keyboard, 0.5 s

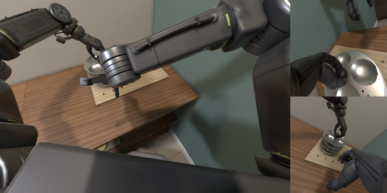R -110 318 253, -17 98 -4, -19 1 98, 64, tips 12 1 105, 18 77 105, 3 77 105, -11 78 102, -23 77 91. L -240 347 472, 0 100 0, -100 0 -3, 29, tips 13 -18 104, 20 -60 105, 4 -60 105, -8 -35 47, -18 -35 43. Base. Camera 501, 0 83 55, 100 0 0

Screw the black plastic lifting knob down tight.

L> s1 q49 z7 thumb 0 3 0 index 0 -3 0 middle 1 -3 0 ring 0 2 7 little 0 2 3
